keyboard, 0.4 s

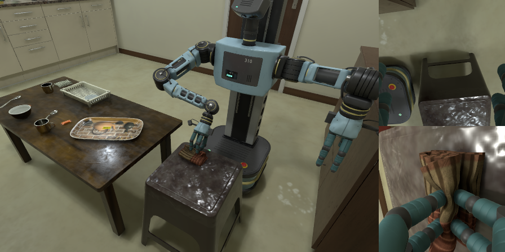R 35 689 789, -37 75 -55, 42 66 62, 2, tips 18 1 130, 19 19 129, -19 16 130, -19 -3 131. L 428 428 483, 0 100 0, -61 0 -79, 112, tips 19 66 131, 19 -66 131, -19 -66 131, -19 66 131. Camera 705, 1 57 82, 100 -1 0

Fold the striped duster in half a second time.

R> a8 f2 s13 x2
